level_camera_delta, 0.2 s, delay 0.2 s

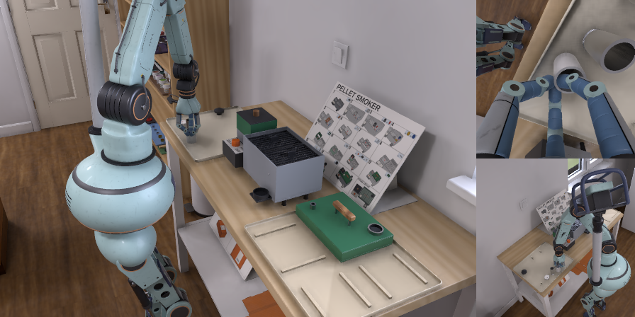R -191 731 1482, 0 100 0, 90 0 43, 1, tips 0 -8 146, 8 4 147, -7 3 145. Base. Camera 786, 0 50 87, 100 1 0

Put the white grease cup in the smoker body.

R501482496500500500499t500505498i491494495m506499497 B500500500
